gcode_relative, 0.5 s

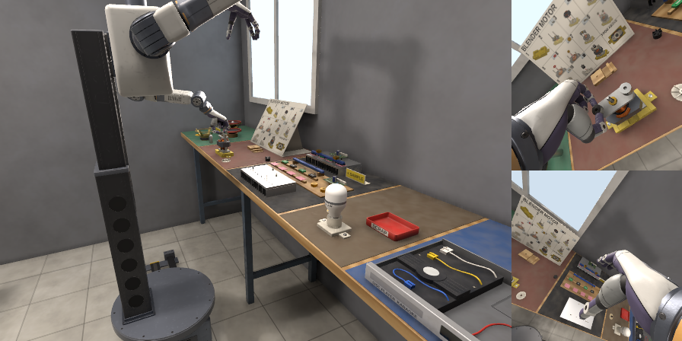R 449 48 1373, 0 0 -100, 100 0 0, 96, tips 15 -12 123, 21 106 124, 4 106 125, -13 107 122, -28 104 102. L 433 377 911, 1 3 -100, -100 7 -1, 7, tips 20 -31 107, 18 -62 109, 7 -45 63, -10 -43 56, -22 -42 51. Camera -47 -1209 1237, 38 87 -31, 91 -40 -3

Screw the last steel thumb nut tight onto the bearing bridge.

T2 G91 G1 X0.9 Y0.3 Z-0.9 A0.0 B-0.4 C-3.8 S0.0
T2 M100 (thumb) -0.2 1.0 0.0
